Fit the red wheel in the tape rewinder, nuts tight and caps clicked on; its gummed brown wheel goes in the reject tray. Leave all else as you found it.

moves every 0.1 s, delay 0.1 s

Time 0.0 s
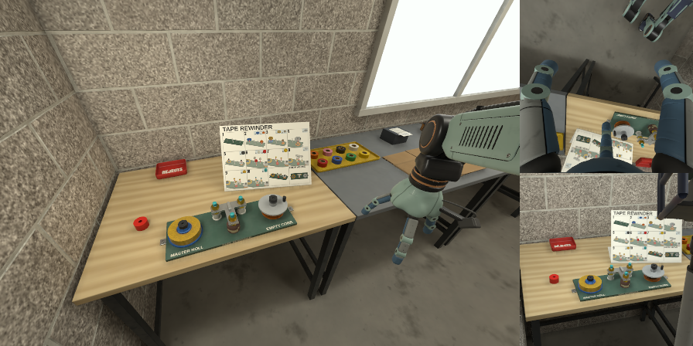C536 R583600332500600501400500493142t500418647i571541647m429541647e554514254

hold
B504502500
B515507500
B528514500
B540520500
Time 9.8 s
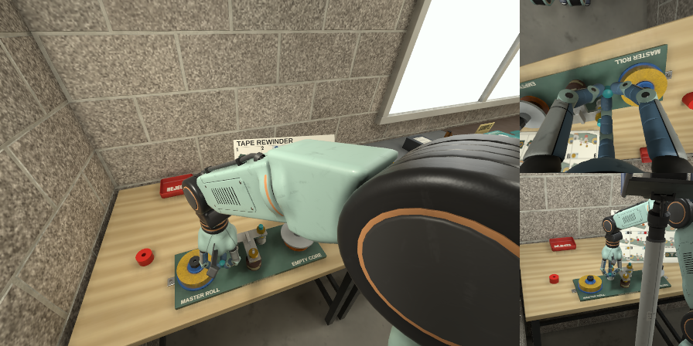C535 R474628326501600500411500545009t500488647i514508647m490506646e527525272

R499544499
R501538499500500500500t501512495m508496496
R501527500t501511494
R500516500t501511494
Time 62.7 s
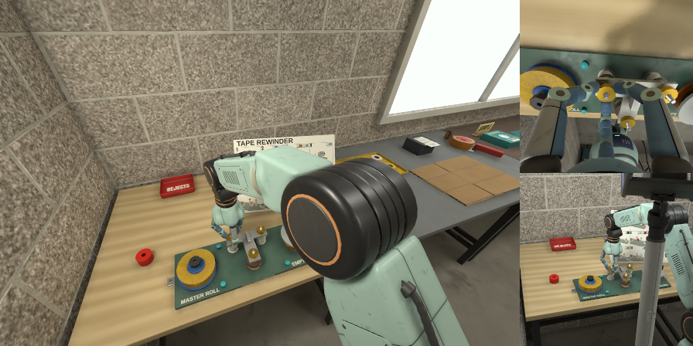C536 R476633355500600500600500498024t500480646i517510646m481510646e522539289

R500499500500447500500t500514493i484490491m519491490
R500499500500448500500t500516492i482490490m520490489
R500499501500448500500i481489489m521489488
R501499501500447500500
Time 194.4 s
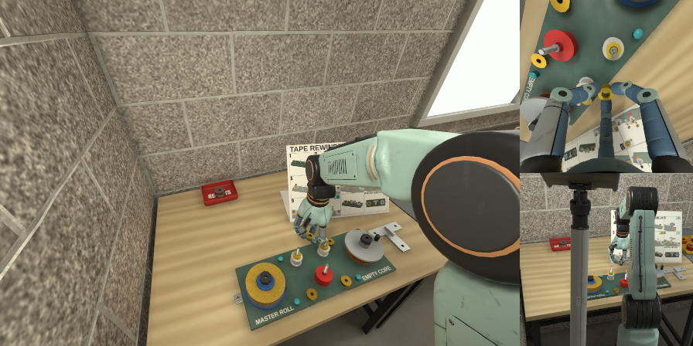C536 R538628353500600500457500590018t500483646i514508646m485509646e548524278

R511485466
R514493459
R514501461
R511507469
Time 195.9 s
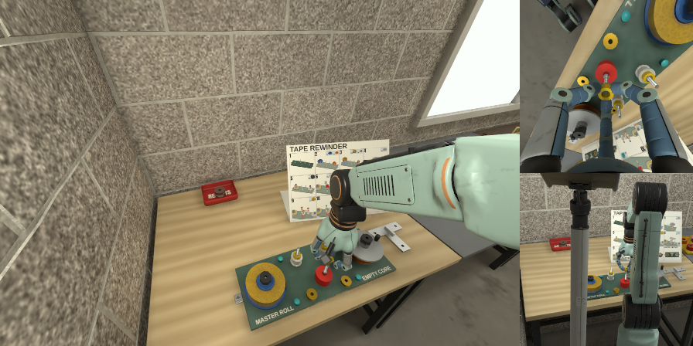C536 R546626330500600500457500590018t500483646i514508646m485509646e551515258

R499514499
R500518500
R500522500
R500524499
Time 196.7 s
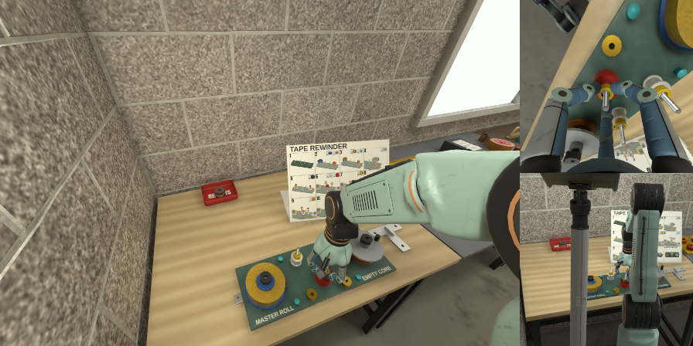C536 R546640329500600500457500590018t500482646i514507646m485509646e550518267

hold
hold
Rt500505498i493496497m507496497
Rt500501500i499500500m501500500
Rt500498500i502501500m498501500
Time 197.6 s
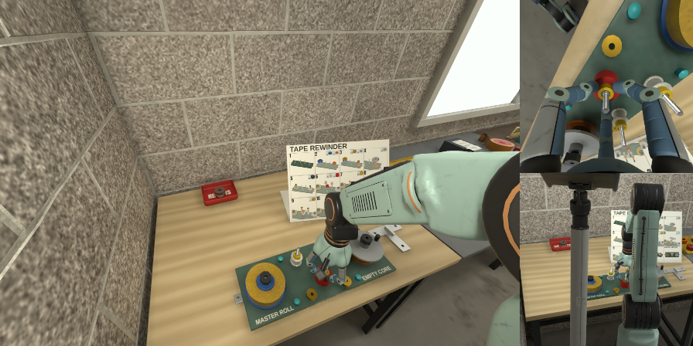C536 R546640329500600500457500590026t500478646i517510646m481511646e550518267

Rm499501500
R500496500
R500488500
R500476500
R501462501500498500500
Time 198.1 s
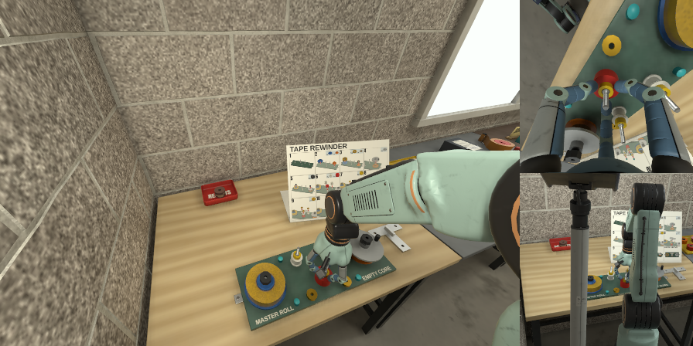C536 R546636329500600500457500590030t500477647i520511646m480512646e550517263

R506459504500495500500
R516465510500491500500
R528476517499485500500
R538488523499478500500
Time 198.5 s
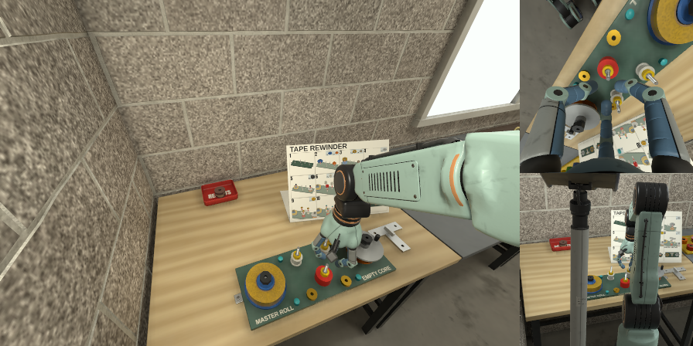C535 R549621332500600501450499586030t500477647i520511646m480512646e551514257

R544496527500474500500
R546500528500474500500
R547501528500473500500
R546501527501473499500
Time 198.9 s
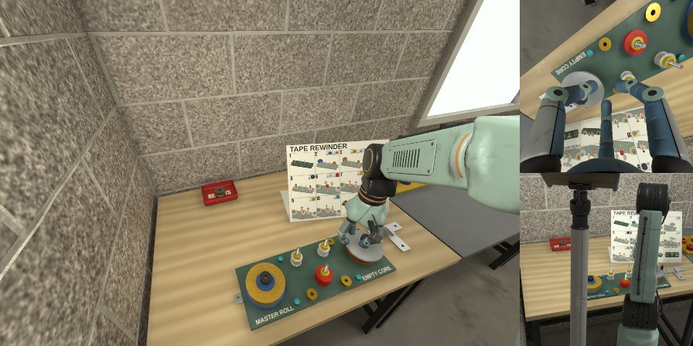C536 R568618343499600500422500563030t500477647i520511646m480512646e555518266

R546501527501474499500
R546501527500474500500
R546501528500473500500
R546501528501473499500
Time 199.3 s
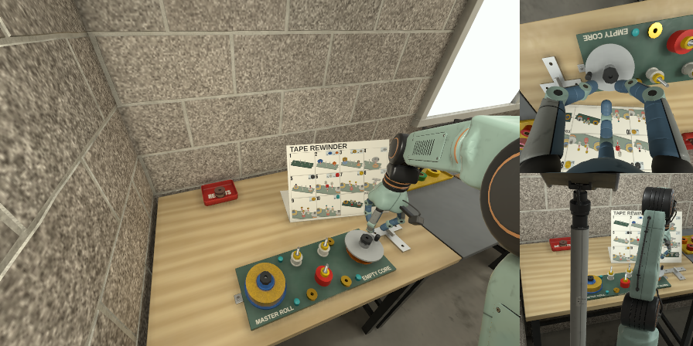C536 R591618356499600499402499522030t500477647i520511646m480512646e565527282

R546502527501473499500
R546503527501473500500
R540511524501477500500
R531522518501482499500
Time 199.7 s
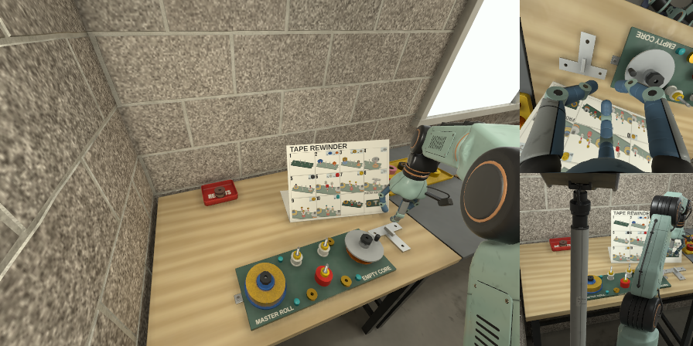C535 R608618367499600500401499486030t500477647i520511646m480512646e573537291

R519530511500488499500
R508535505500494499500
R501532501
R499522499501500500500
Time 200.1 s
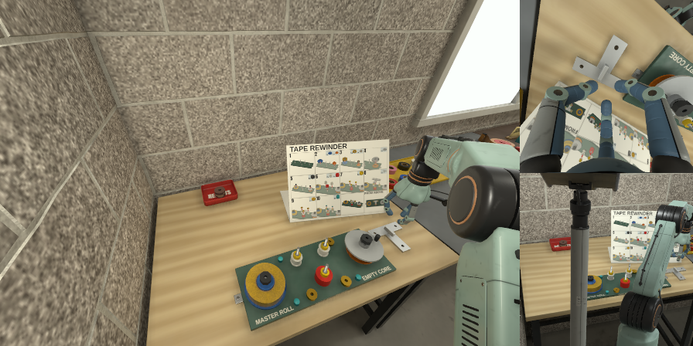C536 R618631373500600499406500467030t500477647i520511646m480512646e580547298

R499512500
hold
hold
hold
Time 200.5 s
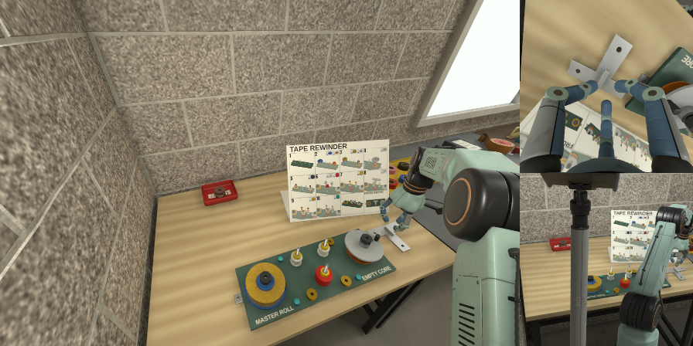C536 R618637373500600500406500467030t500477647i520511646m480512646e580548299

hold
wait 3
R501508500
R502516500500499500500
R502522501
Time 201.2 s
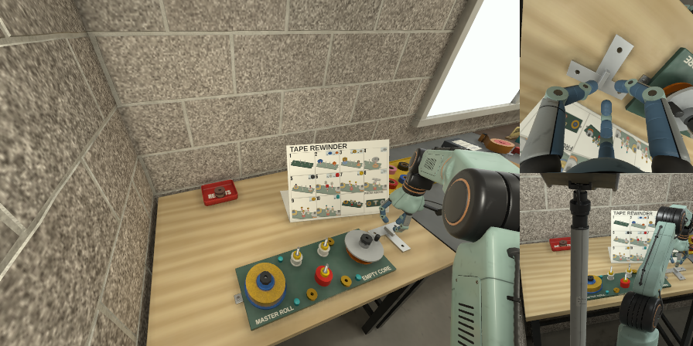C535 R618639373500600500406500467030t500477647i520511646m480512647e580549300

R501524500
R500519500
R500512500
R500505500
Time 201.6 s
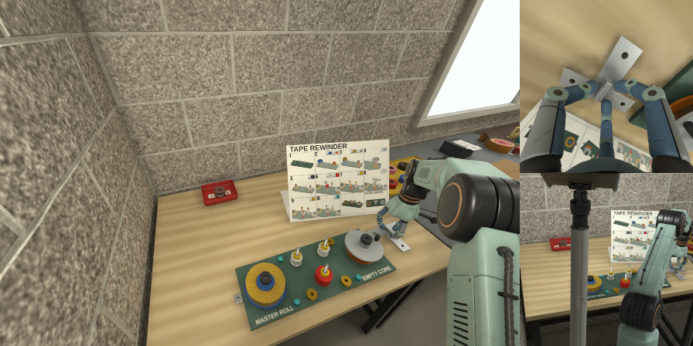C536 R618649373500600500406500466030t500477647i520511646m480512647e582553302

hold
hold
R500500500t500505500i496498500m504498500
hold
Rt500505500i496498500m504498500
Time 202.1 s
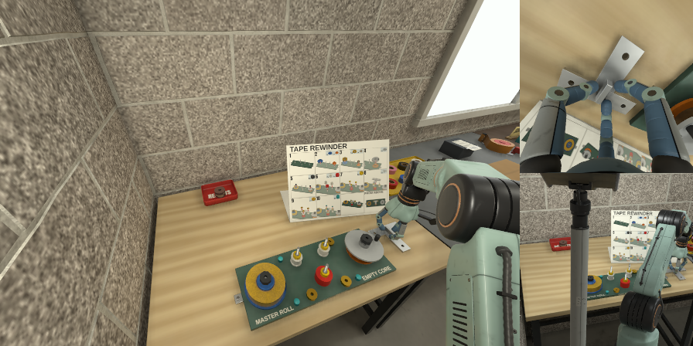C536 R618649373500600500406500466026t500479647i518510647m481511647e582553302

Rt500505500i496498500m504497500
Rt500505500i496498500m504497500
Rt500505500i496497500m504497500
Rt500500499i495497500m505497500
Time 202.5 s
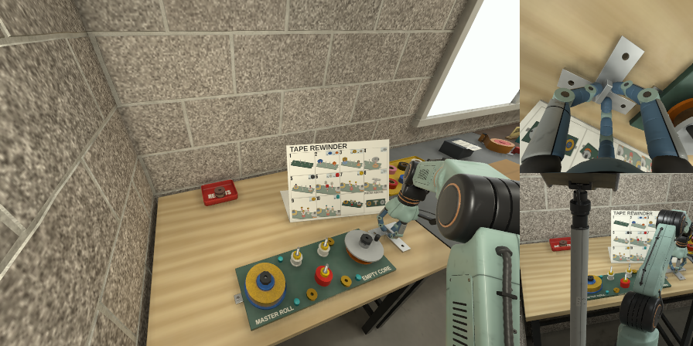C536 R618649373500600500406500466016t500485647i514509647m486508647e582553302

Ri500500499m505497500
Rt500500499i501500499m506496499
Ri498498499m502498499
Rt500506498i492495497m505496496
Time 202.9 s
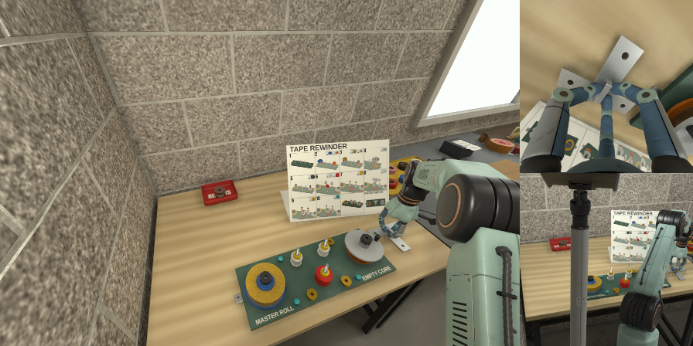C536 R618649373500600500406500466013t500483647i513508646m490507648e582553302

Rt500510495i487492494m510493493
R500499500t500513494i487492493m512491492
R500493500i491492494
R500483500i494492495m508492494
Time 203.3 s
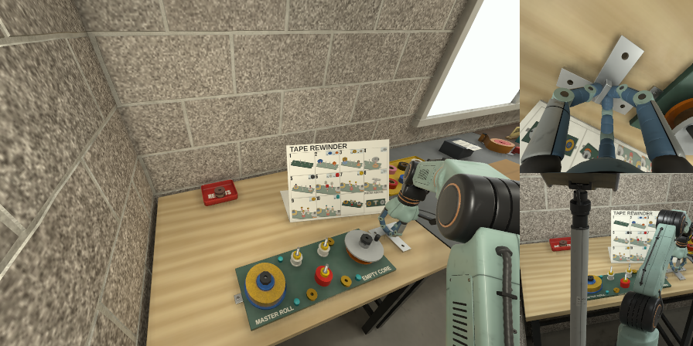C536 R618648373500600500406500466006t500485646i506506645m493506645e582552302

R500469500m507492495
R500458500
R500453500m506491495
R497456499
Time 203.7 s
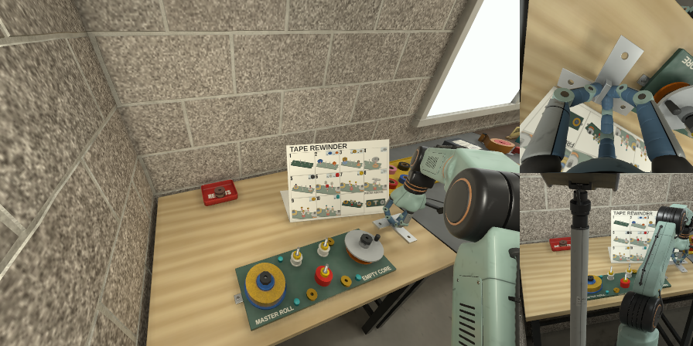C536 R618631373500600500406500466006t500484646i507505645m493505645e580547298

R486466495t500511495i491493494m510493494
R473477490
R461486486
R454493483
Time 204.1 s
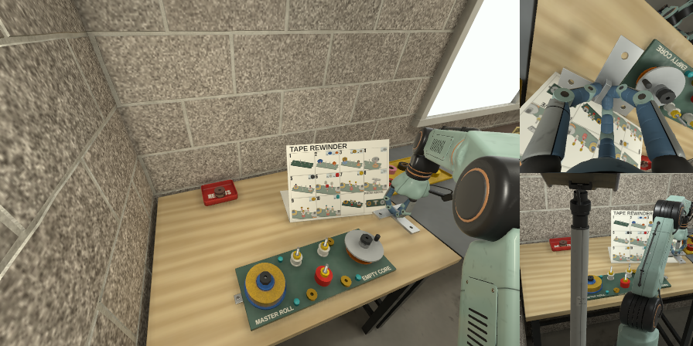C536 R607620369500600500406500466005t500484647i506505645m494505645e573537292

R452496482
R452496482
R452496482
R452496481
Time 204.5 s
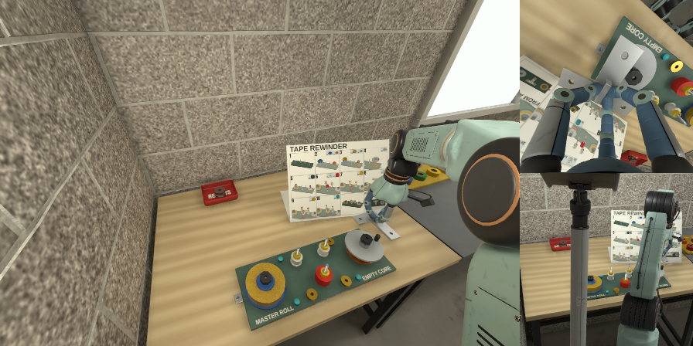C536 R589619362500600500406500466005t500484647i506505645m494505645e565530285

R453496482
R453496482
R452496482
R452496482
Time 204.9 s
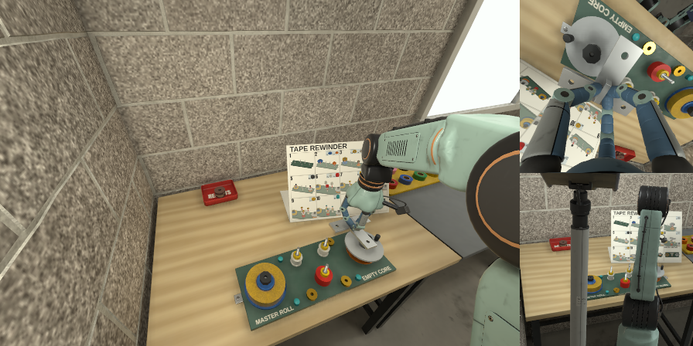C536 R568618353500600500406500466005t500484647i506505645m494505645e556523275

R452498482
R454500483
R461506485
R470512488
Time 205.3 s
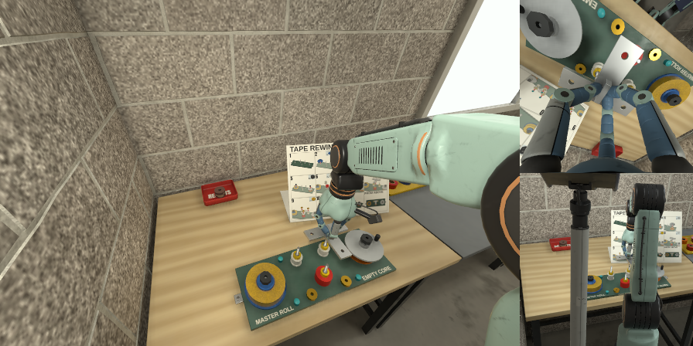C535 R545619345500600500406500466005t500484647i506505645m494506645e550518267

R483513493
R493510498
R499506499
R500502500500501500500
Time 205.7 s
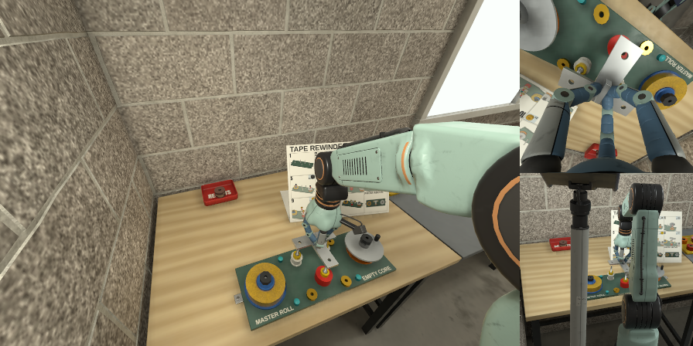C536 R540623343500600500406500466005t500484647i506505645m494506645e549518268

hold
hold
hold
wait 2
R501503500
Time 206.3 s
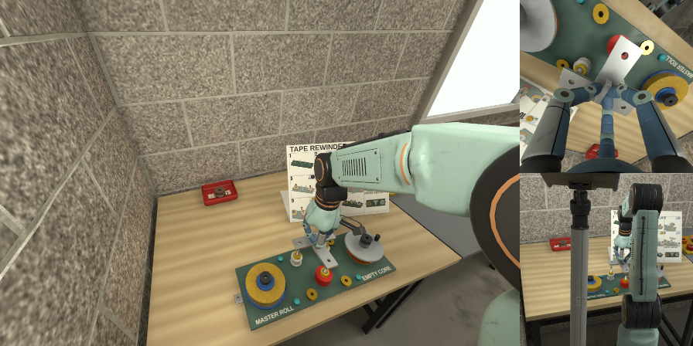C536 R540623343500600500406500467005t500484647i506505645m494506645e549519268

R501507500m508492494
R500508500
R500508500
R500507500
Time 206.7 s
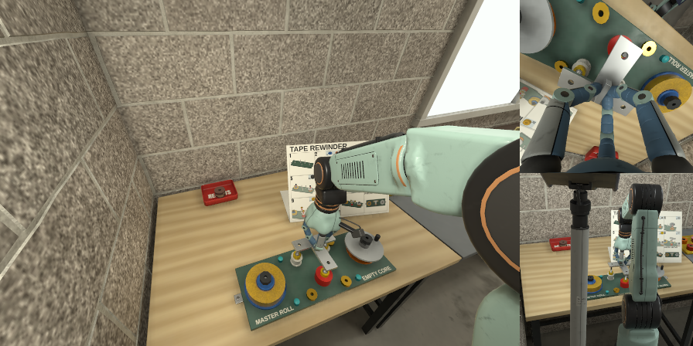C536 R541626343500600500406500467005t500485647i506506645m494506645e549519269

R501507500
hold
R500501500
hold
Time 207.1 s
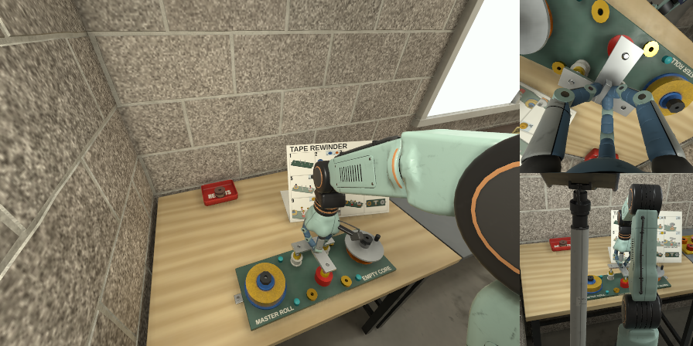C536 R541629343500600500406500467005t500485647i506506645m494506645e549520270

hold
R500504500
R500508500
R500511500
